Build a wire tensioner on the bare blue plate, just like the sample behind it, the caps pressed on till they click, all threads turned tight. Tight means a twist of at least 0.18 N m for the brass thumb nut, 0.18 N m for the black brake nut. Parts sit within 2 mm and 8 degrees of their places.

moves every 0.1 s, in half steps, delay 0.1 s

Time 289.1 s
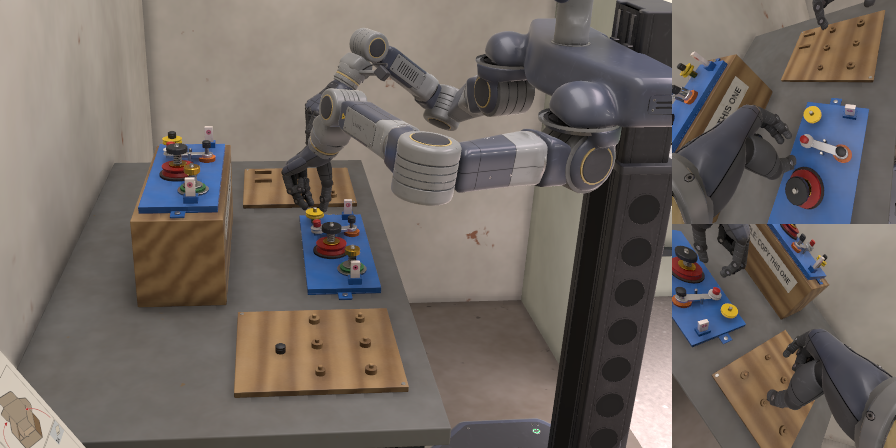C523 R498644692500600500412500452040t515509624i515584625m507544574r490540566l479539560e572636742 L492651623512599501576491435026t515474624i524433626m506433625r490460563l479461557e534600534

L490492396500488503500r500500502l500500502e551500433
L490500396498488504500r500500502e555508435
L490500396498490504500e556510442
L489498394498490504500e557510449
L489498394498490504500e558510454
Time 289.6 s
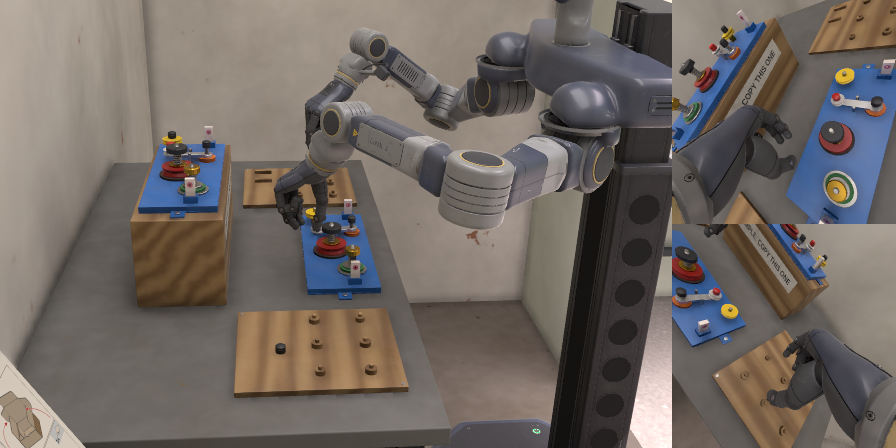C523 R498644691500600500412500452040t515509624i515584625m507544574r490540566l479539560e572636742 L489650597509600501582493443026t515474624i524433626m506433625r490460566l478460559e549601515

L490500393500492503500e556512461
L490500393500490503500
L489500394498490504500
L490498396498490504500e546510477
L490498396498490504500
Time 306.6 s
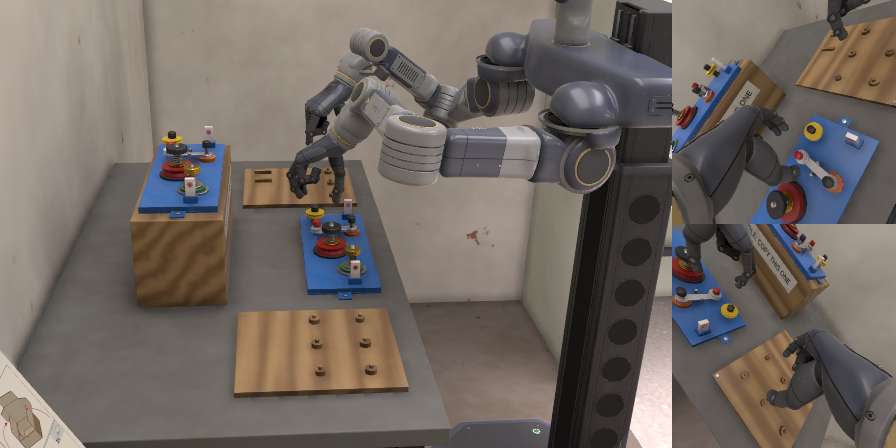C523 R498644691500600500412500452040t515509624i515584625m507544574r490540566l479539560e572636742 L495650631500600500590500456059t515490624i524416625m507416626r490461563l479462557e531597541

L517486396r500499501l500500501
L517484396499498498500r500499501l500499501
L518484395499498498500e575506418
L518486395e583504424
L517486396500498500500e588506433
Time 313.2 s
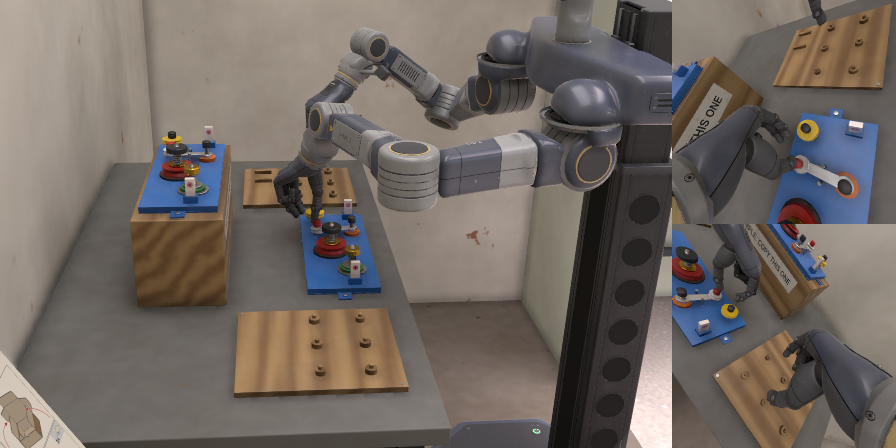C523 R499643691500600500412500452040t515509624i515584625m507544574r490540566l479539560e573636742 L489661636513599501574491434028t514475624i524432625m506432625r490460566l479461560e529607544

hold
L506514498
hold
Lt501500501
L503514497
Lt502501501
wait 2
L505518496
L506520498
L506522498
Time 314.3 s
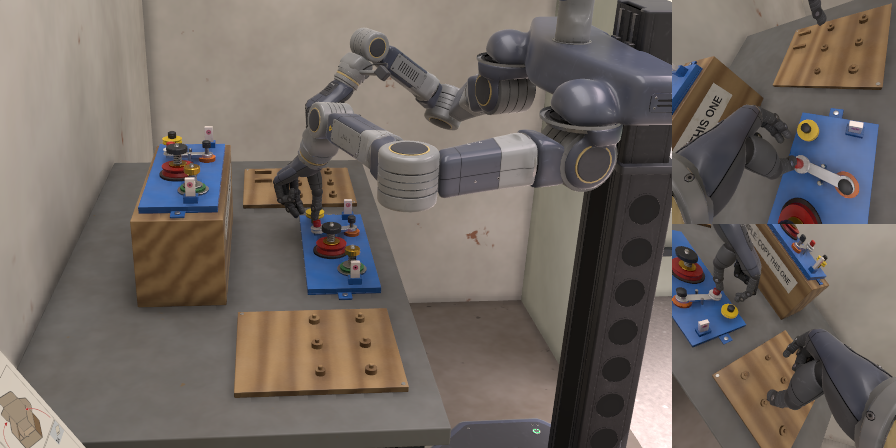C523 R499643691500600500412500452040t515509624i515584625m507544574r490540566l479539560e573636742 L488661636514599501574490434028t515475624i524432625m506432625r490460566l479461560e528608545

L506526498
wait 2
L505518496
L505510496500498503500
L503504497t502501500
L505498496
L506494495
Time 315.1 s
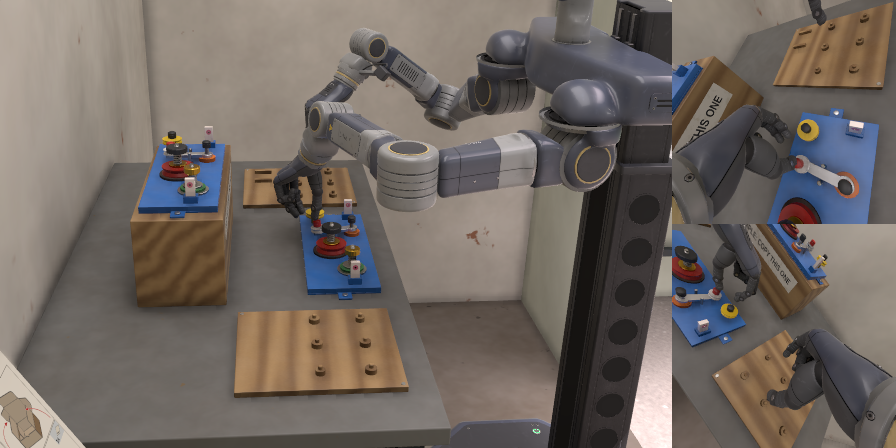C523 R498644691500600500412500452040t515509624i515584625m507544574r490540566l479539560e572636742 L488661636514599500575490434028t515475624i524432625m506432625r490460566l479461560e528607545

L509490492
L520492483t499500500e507488484
L528498474500500500500
L523508481
L513518491
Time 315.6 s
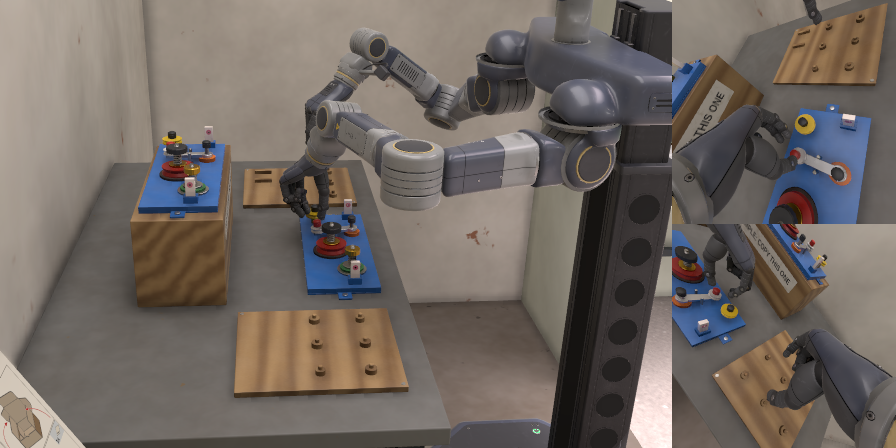C523 R498644692500600500412500452040t515509624i515584625m507544574r490540566l479539560e573636742 L491660634513599500575491434029t516475624i524432625m506432625r490460566l479461560e530606540

L506520498
L502514499
hold
hold
hold
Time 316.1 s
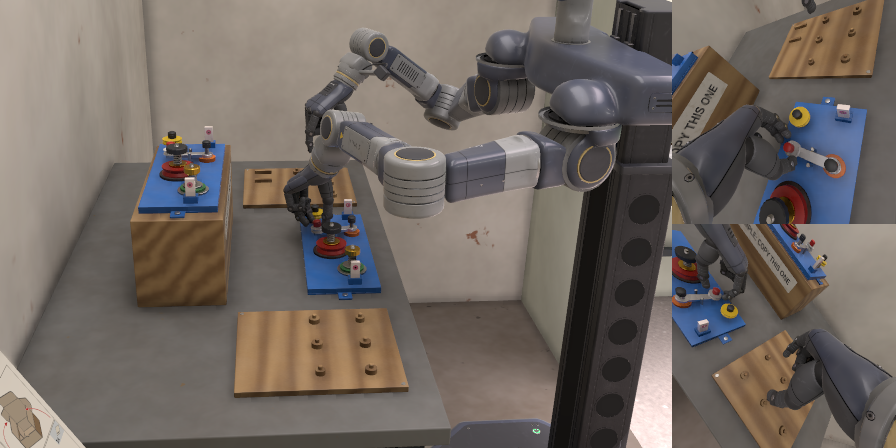C523 R498644691500600500412500452040t515509624i515584625m507544574r490540566l479539560e573636742 L493664632513599500575490434029t515475624i524432625m506432625r490460566l479461560e531608539

Lt500495500i500504500m500505500
hold
Lt500495500i500505500m500506500
Lt499496500i500505500m500506500
Lt499496500i500505500m500506500
Lt500496500i500505500m500506500
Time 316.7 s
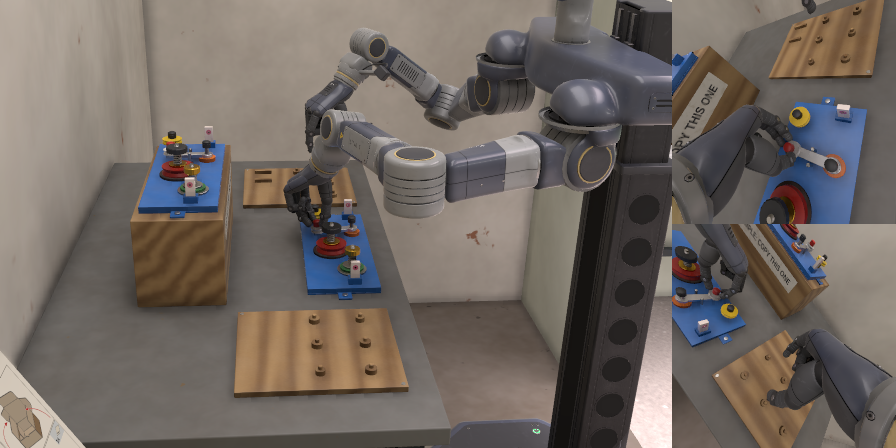C523 R498644691500600500412500452040t515509624i515584625m507544574r490540566l479539560e573636742 L493664632513599500575490434015t515469624i524438625m506440626r490460566l479461560e531608539

Lt500496500i500505500m500506500
Lt500499500i500501500m500501500
L504500499t501492498i499503499m499503498r500500499l500500499
Lt502484494i499506497m499507495r500500497l500500497
Lt502480492i498509496m499510495l501500497
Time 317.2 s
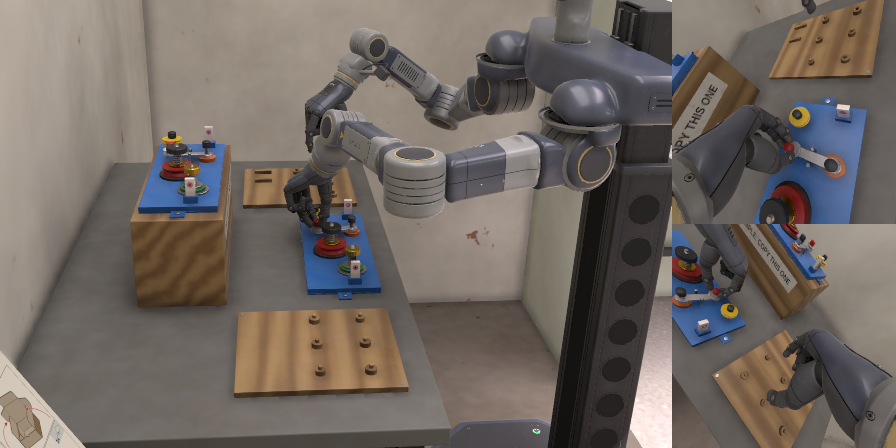C523 R498644691500600500412500452040t515509624i515584625m507544574r490540566l479539560e573636742 L494664632513599500575490434009t515466624i524441626m506444626r490460566l479461559e531608539

Li498510496m500509496r500500497
L503494497501500507500i498511496r500500497l501499498
L507488499499500517500t502483494l500500498
L510482499498500525500r500500497l500500498
L513482500497500531500r500500497l500500498e503478495
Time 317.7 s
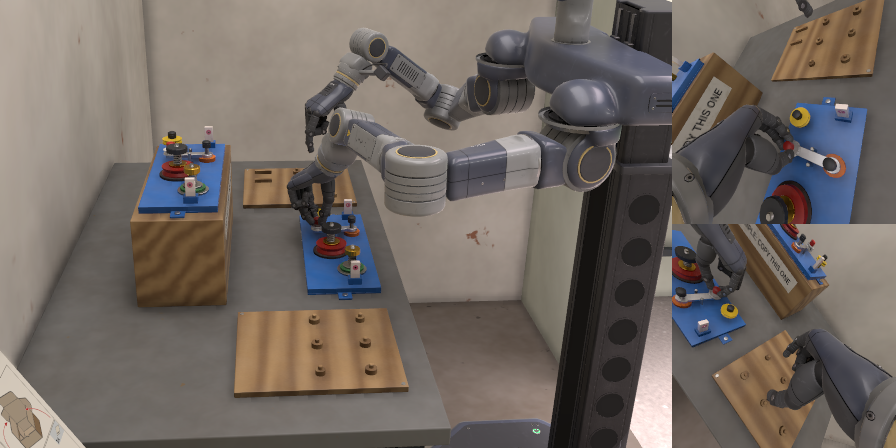C523 R498644691500600500412500452040t515509624i515584625m507544574r490540566l479539560e573636742 L494662632504600499575496434006t515464624i524441625m506446625r491460561l479460555e531607538

L516480500499500530500e503480497
L514480501499500527500r499499498l500499498e502486499
L510482499500500518500
L504484499
L503486500i497511496r500499498l500499499
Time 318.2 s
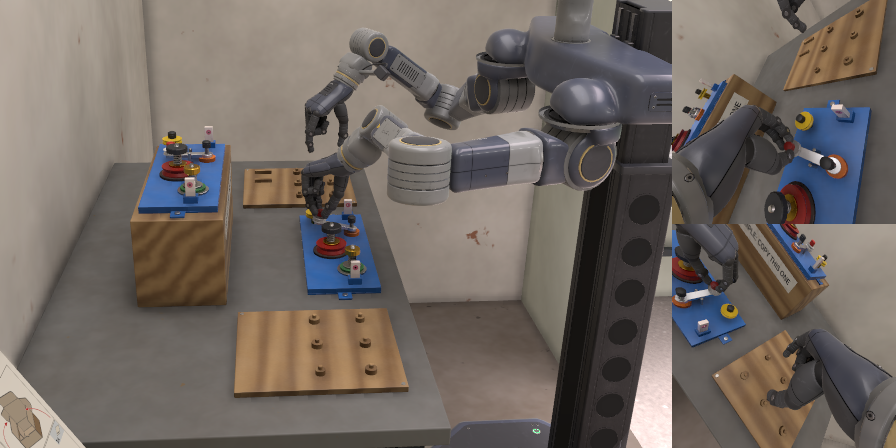C523 R498644691500600500412500452040t515509624i515584625m507544574r490540566l479539560e573636742 L496658632482598498574512434006t515464624i524441625m506446625r490459558l479459552e532602537

hold
hold
Lt502481493m499506497r500498499l500500499
hold
hold
L503500497
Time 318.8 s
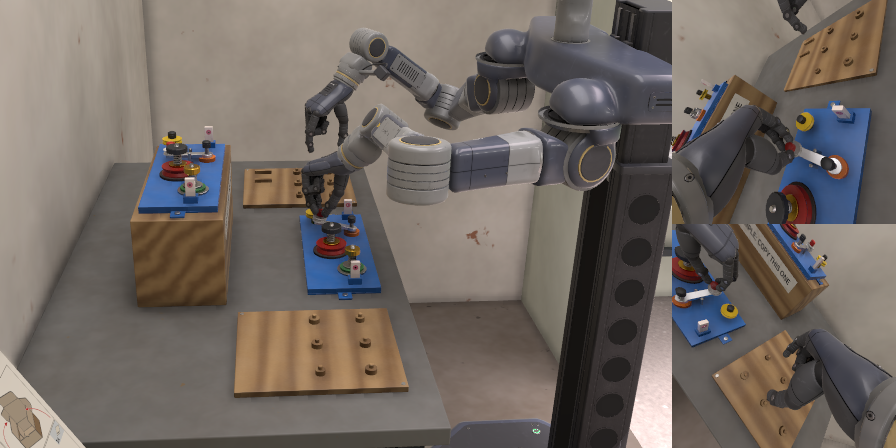C523 R498644691500600500412500452040t515509624i515584625m507544574r490540566l479539560e573636742 L496657632482598498574512434006t515465624i523441625m506448624r490457556l478459551e532602537

L502510499500500500500t502481493i498512496m500503498
L499516498499500493500
L496518498500500484500
L493518498502500475500
L492516496503500469500t502483494i498514495e498504504
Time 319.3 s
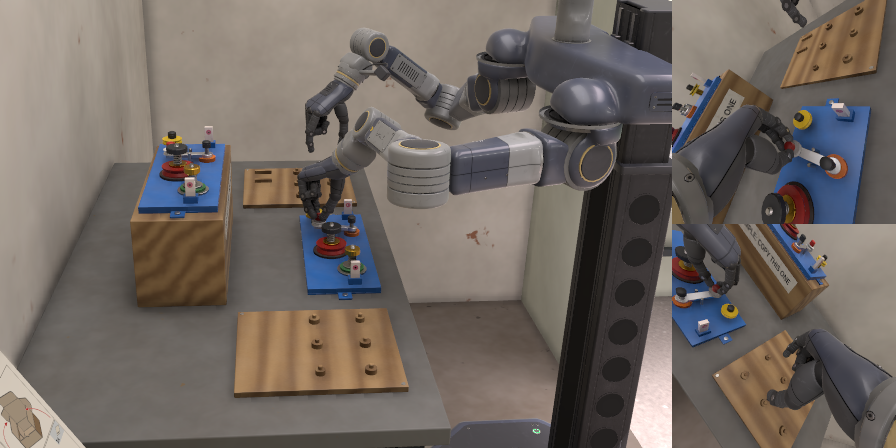C523 R498644691500600500412500452040t515509624i515584625m507544574r490540566l479539560e573636742 L495660632490599498575507434005t515463623i524440626m506447624r490457555l478459551e532604537

L493514498503500469500
L493512498502500472500
L499508498501500483500
L502502499500500494500
hold
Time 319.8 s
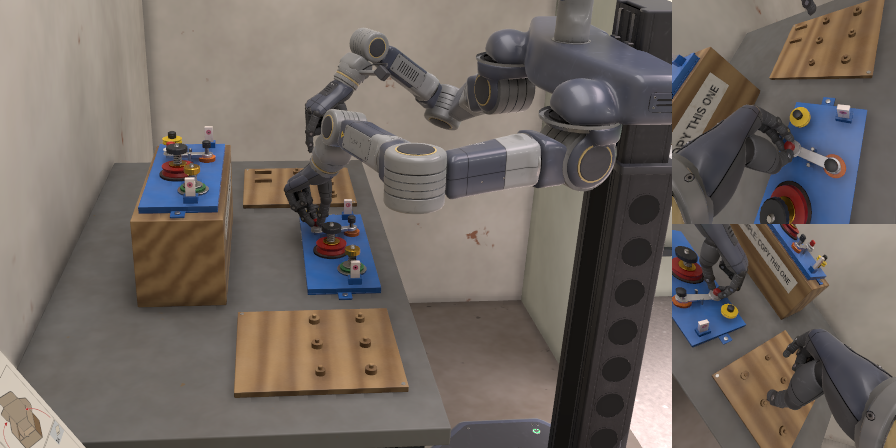C523 R498644691500600500412500452040t515509624i515584625m507544574r490540566l479539560e573636742 L493663632512599500575491434004t514463624i525441626m506447624r490457555l478459551e531606539

hold
L503502497
L503502495i496514494m500503499
hold
hold
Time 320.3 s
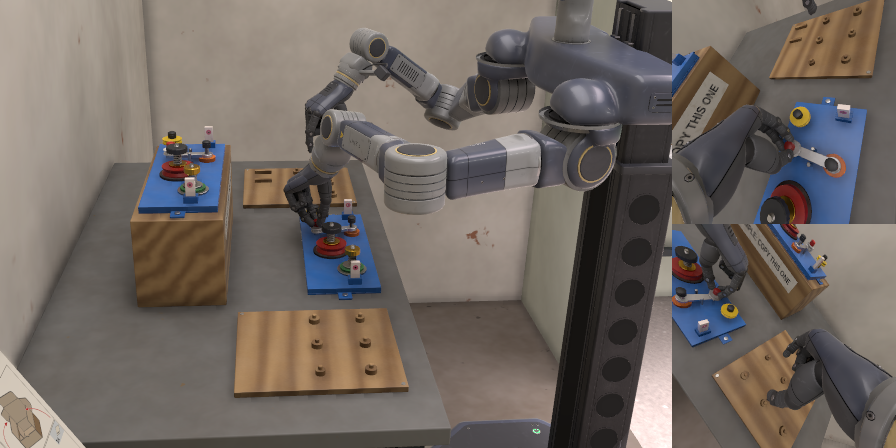C523 R498644691500600500412500452040t515509624i515584625m507544574r490540566l479539560e573636742 L493663632513599501575491434005t514464624i524441626m506447624r490457555l478459551e531606539

L503502497
hold
hold
L503502495
L504500492
Lt504483493m500502499
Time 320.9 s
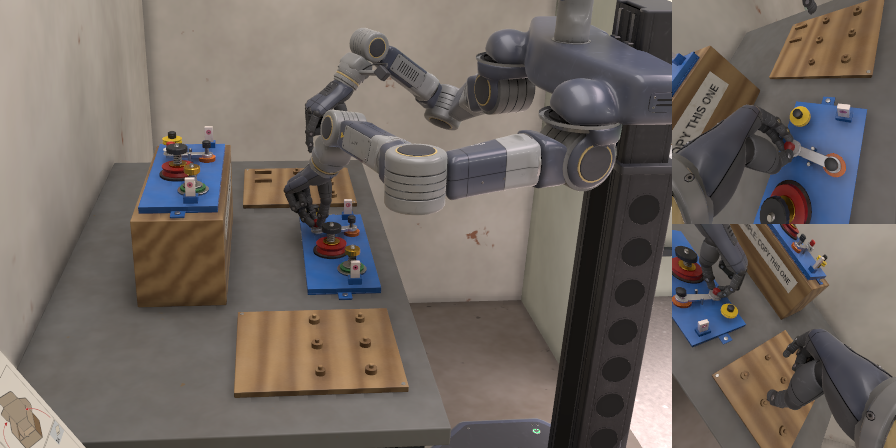C523 R498644691500600500412500452040t515509624i515584625m507544574r490540566l479539560e573636742 L494663632513599501575491434005t514464624i524441625m506447624r490457555l478459551e531606539

hold
hold
L502500496
L503500495
L503500495
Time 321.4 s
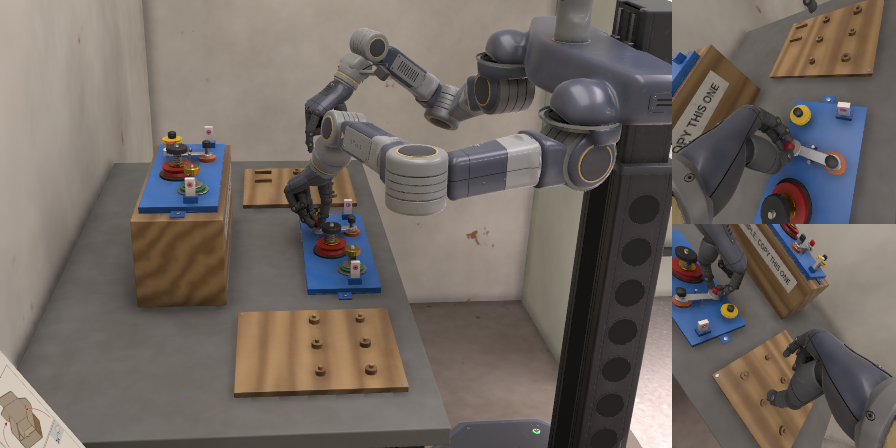C523 R498644691500600500412500452040t515509624i515584625m507544574r490540566l479539560e573636742 L494663631513599501575491434005t515463623i524440626m506447624r490457555l478459551e531607538

Lt503486495m501501500
Lt503484495i497516494m501502500
Lt503484494
Lt502487496i497512496m500502500
Lt500496499i499504499m500500499
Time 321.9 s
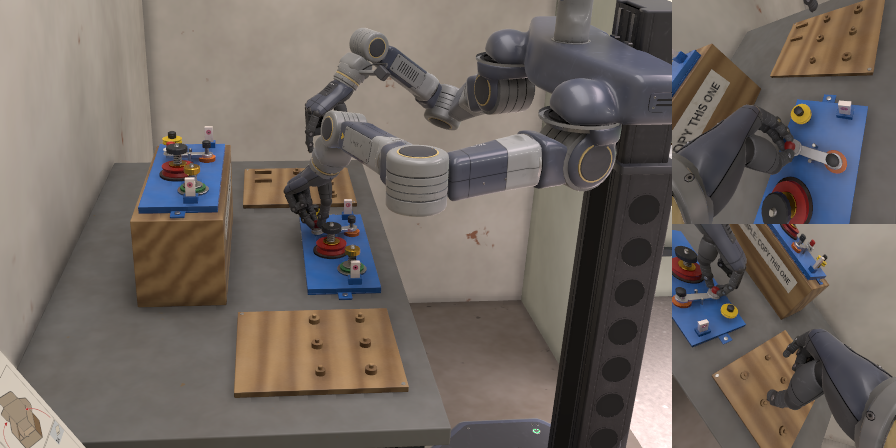C523 R498644691500600500412500452040t515509624i515584625m507544574r490540566l479539560e573636742 L493663630513599501575491434005t515464624i525440626m507447625r490457555l478459551e531607538

L503498497t500501500i500499500m500499500
Lt500502500i500498500m500498500
L503496500t500503500i500497500m500497500
L503488500t500504500i500496500m500495500
L503474497t500512500i500489499m500484500r500502504l501501504
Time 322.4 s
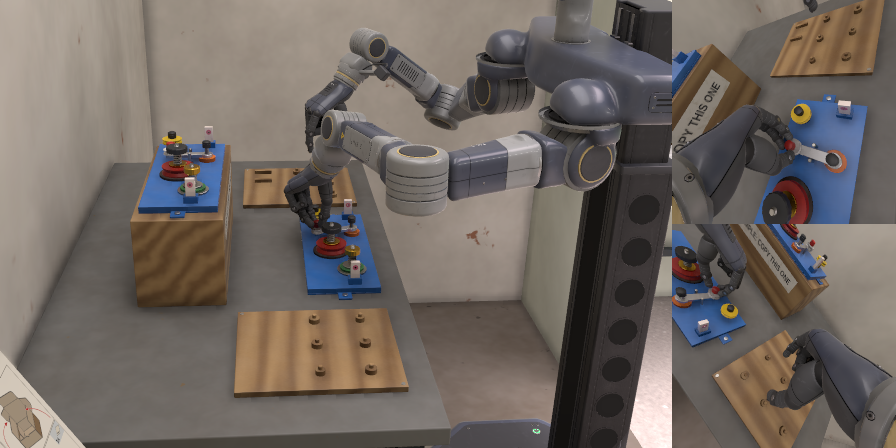C523 R498644691500600500412500452040t515509624i515584625m507544574r490540566l479539560e573636742 L494663630513599500575490434012t515467624i525436626m506444625r490457555l478459551e531606538

L505456485t500519500i499482499m500478500l500501503e507474489
L507444468t500520500i499483499m500478500r500502507l501502505e515470474
L510446441500496500500i499490500m500486500r500500504l500501503e528474455
L515458419500492503500r500500504l500500503e542480438
L518472406500488506500l500500503e554488428
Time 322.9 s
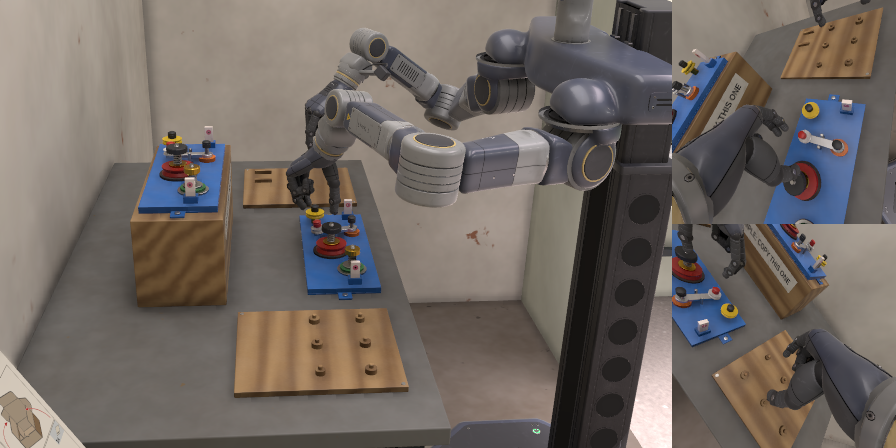C523 R498644692500600500412500452040t515509624i515584625m507544574r490540566l479539560e573636742 L495652623513599500576491435056t515489624i524417625m506418625r490459562l478461556e535600531

L520480399498486504500r500500502l501500502e564490424
L520482397498488504500r500500502e571492429
L520482397498488504500l501500501e578498431
L520484397498488504500r500501501e580504440
L520484397500490503500e585508446
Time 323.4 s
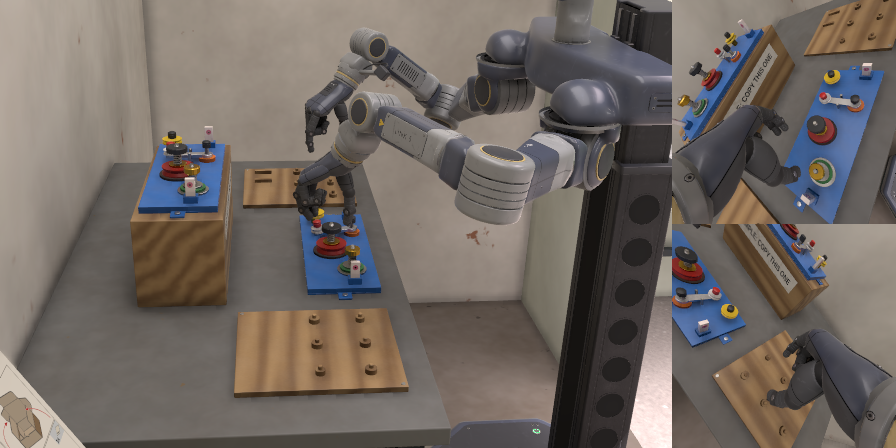C523 R498644691500600500412500452040t515509624i515584625m507544574r490540566l479539560e573636742 L500645593507600501584495446060t515491624i523416625m506416625r490459566l479461559e554598511

L518484398500490503500e587506455
L520484399498488504500
L520482399498488504500
L521482398497488503500e584510476
L519484402498486504500e582506483
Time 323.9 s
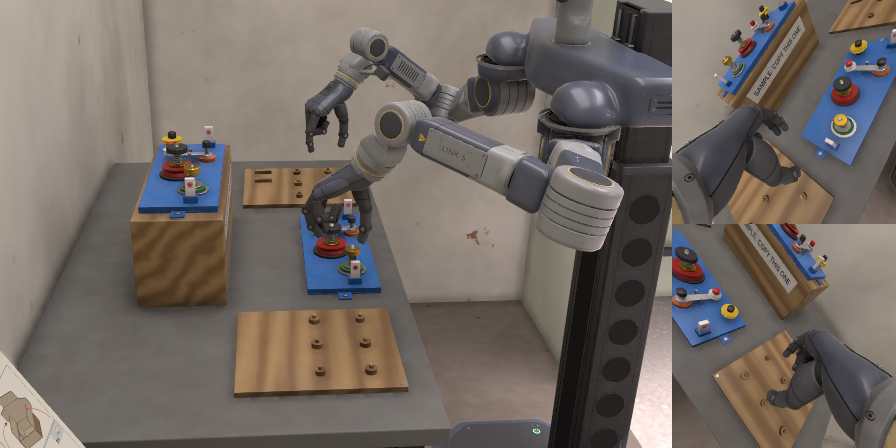C523 R498643691500600500412500452040t515509624i515584625m507544574r490540566l479539560e572636742 L504641568503600501589498454060t515491624i523416625m506416625r490460566l479461559e579601498

L517488409500484506500e575512489
L516496420498488504500e559518495
L511502433e544520497
L508516457e526520499
L505526478e513516500
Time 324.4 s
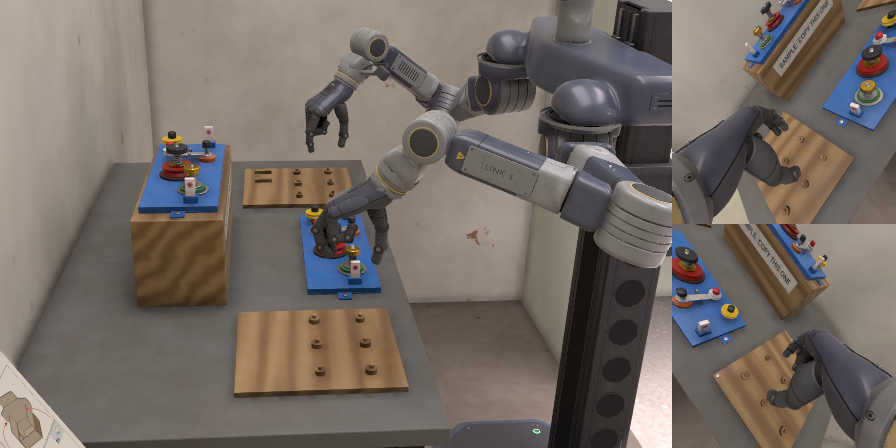C523 R498644691500600500412500452040t515509624i515584625m507544574r490540566l479539560e573636742 L508640543499600500593501464060t515491624i523416625m506416625r490460566l479461559e598605495

L504518492
L502506499
hold
hold
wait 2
L503498503
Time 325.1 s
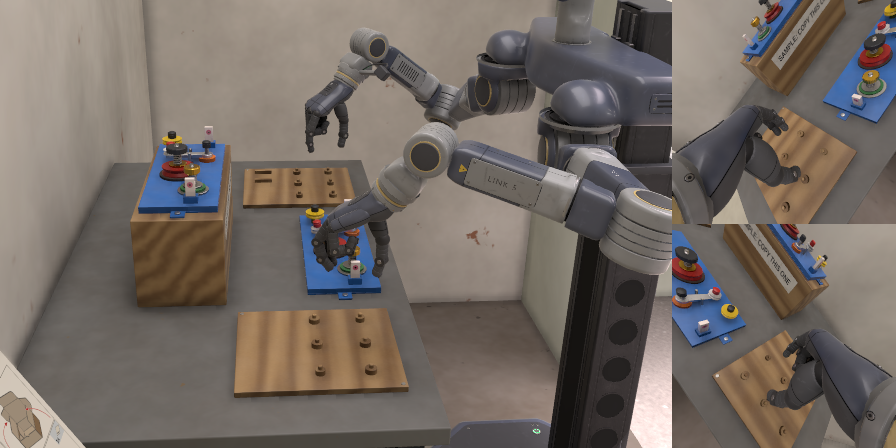C523 R498644691500600500412500452040t515509624i515584625m507544574r490540566l479539560e572636742 L508643541500600500593500464060t515491624i523416625m506416625r490460566l479461559e600607495

hold
hold
hold
hold
hold
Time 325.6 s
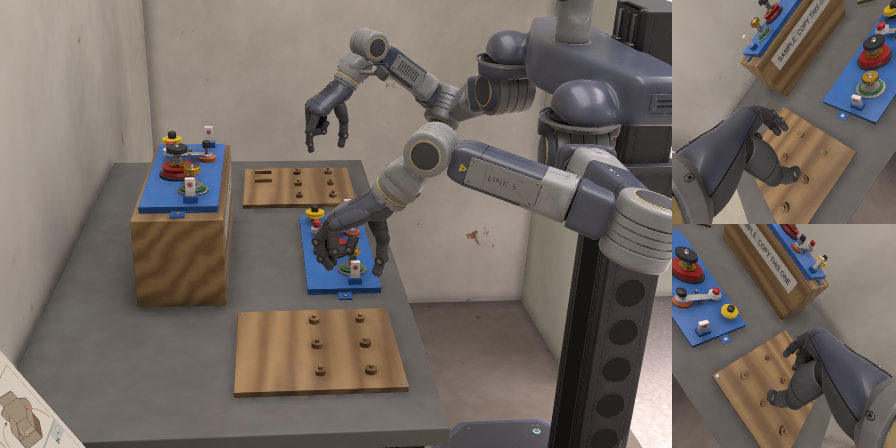C523 R498644691500600500412500452040t515509624i515584625m507544574r490540566l479539560e572636742 L509643541500600500593500464060t515491624i523416625m506416625r490460566l479461559e600607495

hold
hold
hold
hold
hold
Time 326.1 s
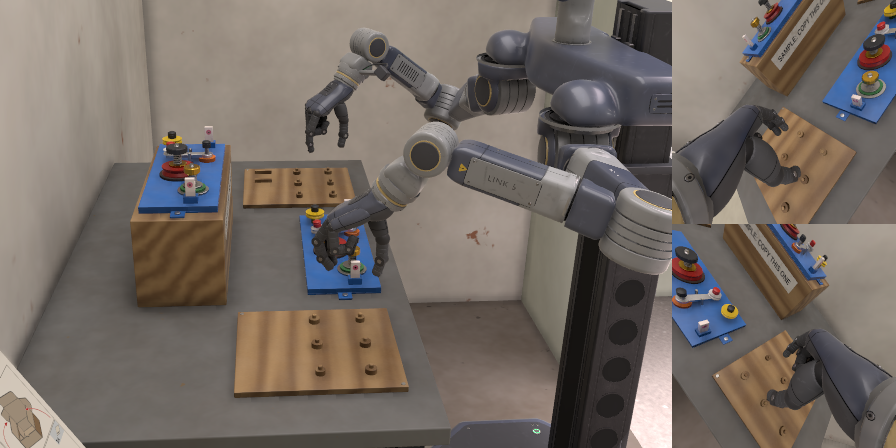C523 R498644691500600500412500452040t515509624i515584625m507544574r490540566l479539560e572636742 L509643541500600500593500464060t515491624i523416625m506416625r490460566l479461559e600607495

done
